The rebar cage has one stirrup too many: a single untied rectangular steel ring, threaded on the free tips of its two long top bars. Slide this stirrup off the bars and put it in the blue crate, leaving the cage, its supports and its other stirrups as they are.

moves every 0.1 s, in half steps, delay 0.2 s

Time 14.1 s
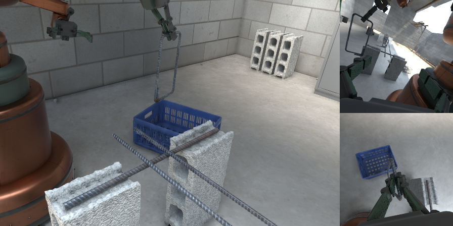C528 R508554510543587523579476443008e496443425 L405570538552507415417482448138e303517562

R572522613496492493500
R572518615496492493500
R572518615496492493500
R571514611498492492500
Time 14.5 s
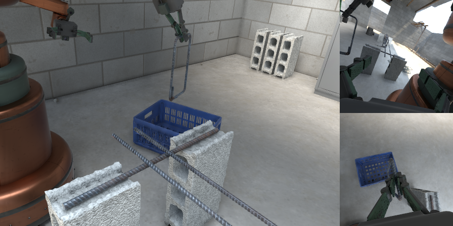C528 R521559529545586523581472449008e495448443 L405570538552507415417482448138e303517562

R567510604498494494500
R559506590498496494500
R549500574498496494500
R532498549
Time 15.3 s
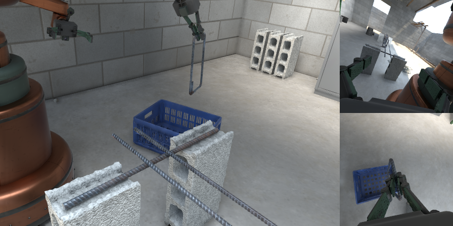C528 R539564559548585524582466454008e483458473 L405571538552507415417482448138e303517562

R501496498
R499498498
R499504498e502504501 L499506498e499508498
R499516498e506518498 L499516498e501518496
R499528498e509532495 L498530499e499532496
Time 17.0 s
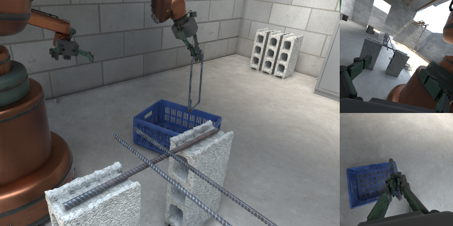C528 R539588559548585523582466454008e491483471 L405594538552506415417481448138e304540561

R499548498e524552496 L500550500e495554503
R500548500e524552496 L500552500e495554503
R498552501e524556496 L499554498e497554503
R500550500e524554496 L500552500e495554505
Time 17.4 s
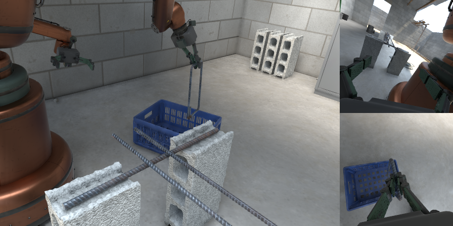C528 R539598559548585523582466454008e494492470 L405603538552506415417481448138e303549562

R498552499e524556496 L498554501e497554505
R500548500e523554494 L498552501e495552505
R499550498e524556496 L498554499e497552505
R498548501e524554496 L499552498e495552505
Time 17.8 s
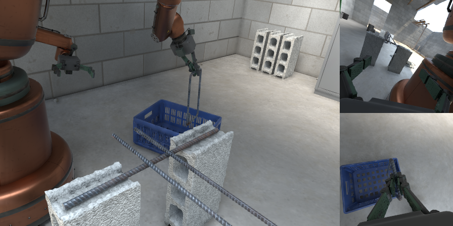C528 R539607559548585523582466454008e498502469 L405612538552506415417481448138e303559563

R500548500e524556496 L500552500e497552505
R498548501e524556496 L500552500e497552505
R500548500e524556496 L500552500e497552505
R499546498e524556496 L500550500e495552505
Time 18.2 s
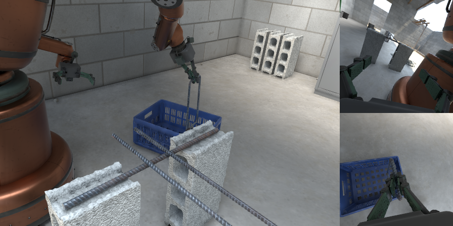C528 R539616559548585523582466454008e502511469 L404621538552506415417481448138e302568564

R498548501e524558496 L500550500e496552507
R500546500e524558496 L500550500e496552507
R500548500e524558496 L500552500e498552507
R500548500e524560496 L500554500e498552507
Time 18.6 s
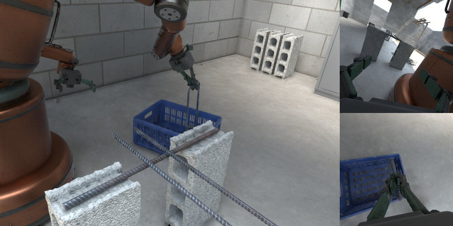C528 R539625559548585523582466454008e506521468 L405630538552506415417481448138e302576565

R502546499e523560494 L500554500e498550509
R501542502e523558494 L500548500e496548509
R500536500e525554491 L501540502e492546510
R501524502e523546492 L501530502502500499500e492540508
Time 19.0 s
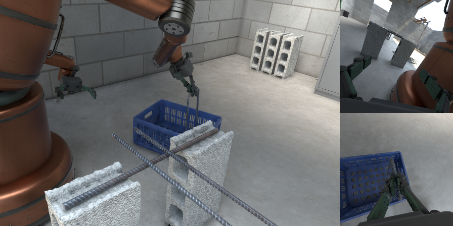C528 R539634559548585523582466454008e510532467 L405640538552506415417481448138e302585566

R501514502e515534494 L502522501e494528508
R502502501501500498500
R501494502
hold
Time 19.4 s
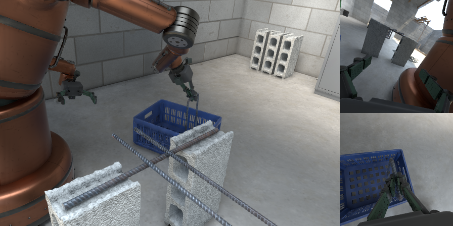C528 R539640559548585523582466454008e514540466 L405646538552507415417482448138e300592568

hold
hold
hold
hold
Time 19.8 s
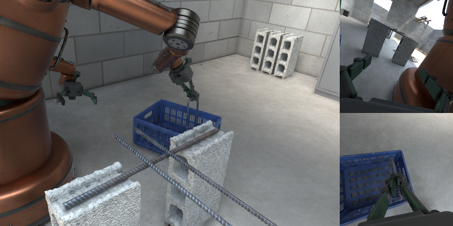C528 R540639559548584524582466454008e514541465 L405646538552507415417482448138e300593568

R498502499
R499506498
R499510498
R500510500
R498512501
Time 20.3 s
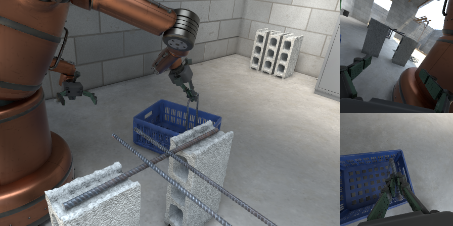C528 R540640559548584524582466454008e514541466 L405646538552507415417482448138e300593568

R498512501
R498512499
R498510499
R499510498
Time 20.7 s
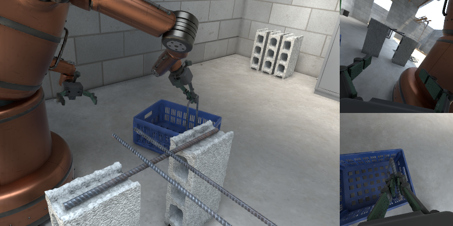C528 R540643559548584524582466454008e513543466 L405646538552507415417482448138e300593568

R500510500
R500510500
R498510501
R498510499
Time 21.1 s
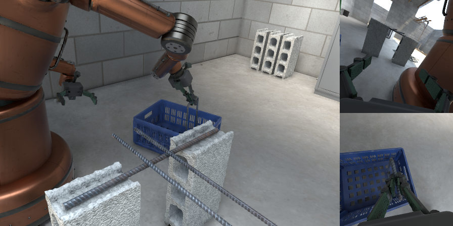C528 R540645559548584524582466454008e512544467 L405646538552507415417482448138e300593568

R499512498
R500510500
R500510500
R500496500
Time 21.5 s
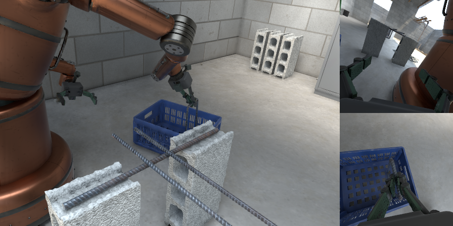C528 R540648559548584524582466454008e512546467 L405646538552507415417482448138e300593568

hold
hold
R499496498
hold
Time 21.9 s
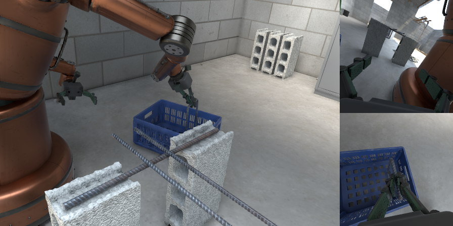C528 R540648559548584524582466454008e511546467 L405646538552507415417482448138e300593568

hold
R494496502
R478498510501500502500
R456504522502500506500
R426512541505500511500
R406522550507500512500
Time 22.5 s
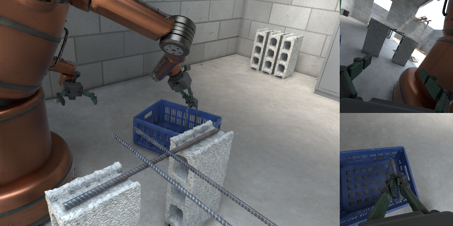C528 R538648560548584523582466454008e511546467 L405646538552507415417482448138e300593568

R391534556510500514500
R389546557510502514500
R393562556509502516500
R401578549509502518500
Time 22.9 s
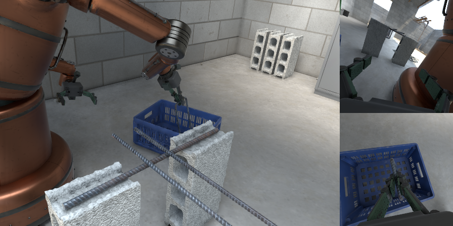C528 R522651568543586527584473453008e508551473 L405646538552507415417482448138e300593568

R415598539510500520500
R431616529511500520500
R449622524512500520500
R463630518512500520500
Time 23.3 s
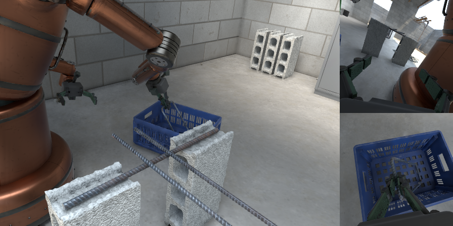C528 R506665577534589531586484451008e500561480 L405646538552507415417482448138e300593568

R482632509509500516500
R492628502507500512500
R503606495
R505580495
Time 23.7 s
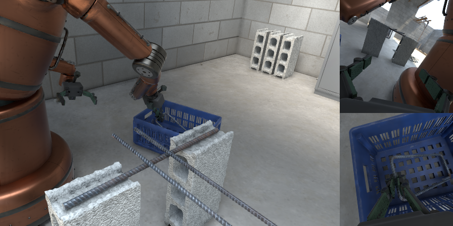C528 R500686581524590536587496451008e489573484 L405646538552507415417482448138e300593568

R507546494
hold
R505506497
hold
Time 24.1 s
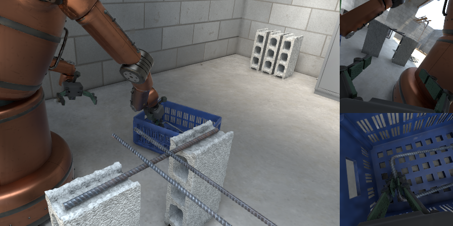C528 R500700580523590538587498451008e477580489 L405646538552507415417482448138e300593568

hold
R502510499502502501500
R502520499502502501522
hold
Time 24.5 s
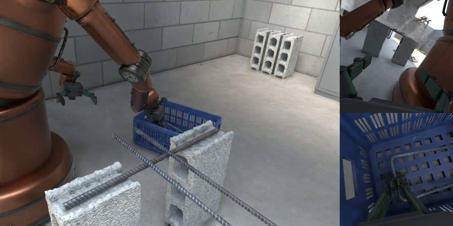C528 R500700580523590537587498451008e476581490 L405646538552507415417482448138e300593568

R501510498
hold
hold
hold
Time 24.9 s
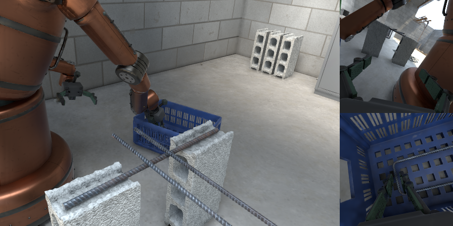C528 R501703580523590538587499450027e473582491 L405646538552507415417482448138e300593568

R498496501
R497480497
R495456491
R492424486
R490402480500500500540
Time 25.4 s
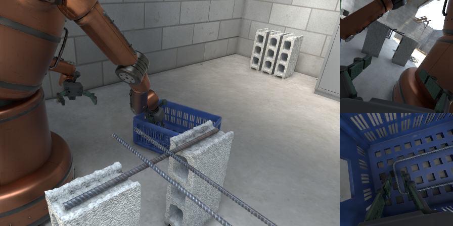C528 R500702580523590538587499450030e473582490 L405646538552507415417482448138e300593568

R488388478500500500540
R487384476500500500540
R486382477501500502540
R486382477501500502540
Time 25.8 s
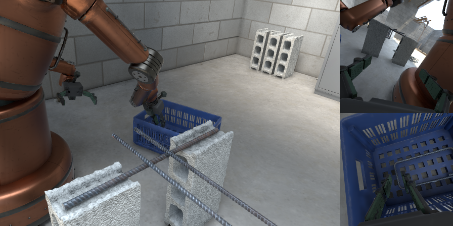C528 R498685576523589538587499450038e491573478 L405646538552507415417482448138e300593568

R486384477501500502540
R486388477498500501540
R488404480498500501540
R491426484498500501540
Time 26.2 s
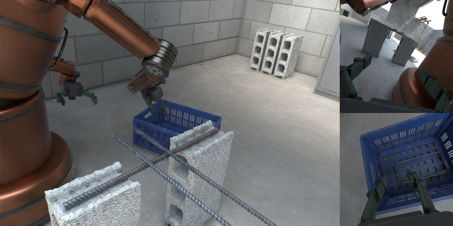C528 R496668573523589539587499450068e499566471 L405646538552507415417482448138e300593568

R495456491500500500540
R497478497500500500540
R500494500500500500534
hold
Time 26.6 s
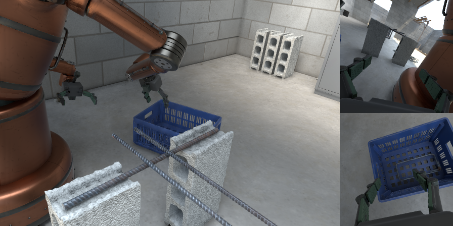C528 R495654570523589538587499450104e505558467 L405646538552507415417482448138e300593568

hold
hold
hold
hold
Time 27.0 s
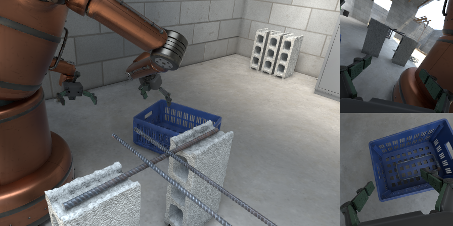C528 R495653570523589538586499450138e505558467 L405646538552507415417482448138e300593568

hold
hold
hold
hold
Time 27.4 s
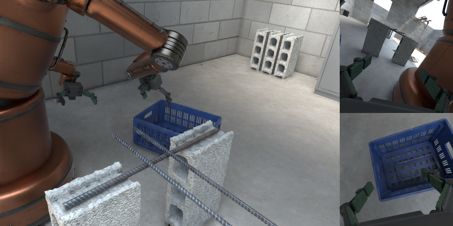C528 R495653570523589538587499450138e505558467 L405646538552507415417482448138e300593568

hold
hold
hold
hold
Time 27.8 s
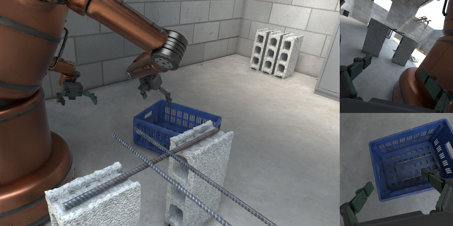C528 R495653570523589538587499450138e505558467 L405646538552507415417482448138e300593568

done
